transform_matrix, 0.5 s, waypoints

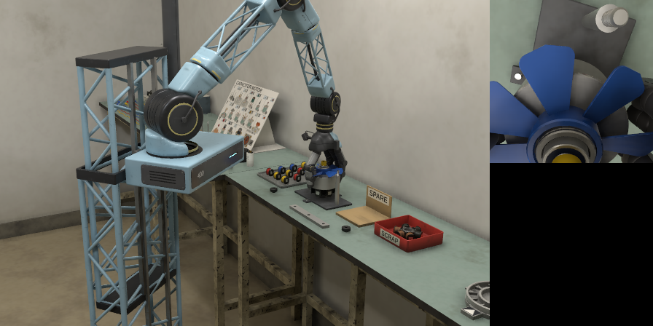R 335 559 78, 0 1 -100, 43 90 1, 106, tips 0 -64 176, 30 44 178, 0 66 177, -30 45 178. Base. Camera 969 -1485 793, -40 87 -30, 91 42 -1
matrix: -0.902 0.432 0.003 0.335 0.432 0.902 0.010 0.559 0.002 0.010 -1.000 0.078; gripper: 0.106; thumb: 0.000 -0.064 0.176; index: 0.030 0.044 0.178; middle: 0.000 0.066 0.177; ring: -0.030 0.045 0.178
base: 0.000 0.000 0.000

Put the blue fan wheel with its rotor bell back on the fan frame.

matrix: -0.902 0.433 0.005 0.334 0.433 0.902 0.010 0.559 0.000 0.011 -1.000 0.049; gripper: 0.091; thumb: 0.000 -0.039 0.175; index: 0.030 0.028 0.176; middle: 0.000 0.054 0.179; ring: -0.030 0.030 0.176
base: 0.000 0.000 0.001
